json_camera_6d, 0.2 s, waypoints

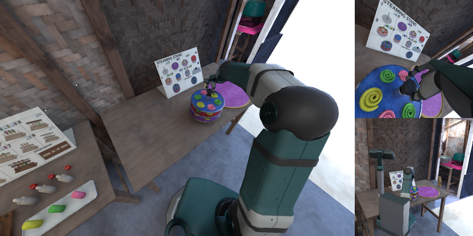R 208 -174 744, 0 60 80, 2 -80 60, 10, tips -1 29 125, 34 63 126, 6 45 70. Base. Head 24 53. Camera 708, 0 -60 -80
{"arm": {"position": [0.208, -0.174, 0.744], "rotation": [-1.000, -0.018, 0.016, 0.023, -0.796, 0.604], "gripper": 0.010, "thumb": [-0.001, 0.029, 0.125], "index": [0.034, 0.063, 0.126], "middle": [0.006, 0.045, 0.070]}, "base": [0.000, 0.000, 0.000], "head": [0.422, 0.921]}

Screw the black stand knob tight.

{"arm": {"position": [0.208, -0.174, 0.743], "rotation": [-1.000, -0.017, 0.010, 0.019, -0.797, 0.604], "gripper": 0.000, "thumb": [0.007, 0.033, 0.125], "index": [0.027, 0.056, 0.124], "middle": [0.006, 0.045, 0.069]}, "base": [0.000, 0.000, 0.000], "head": [0.416, 0.914]}
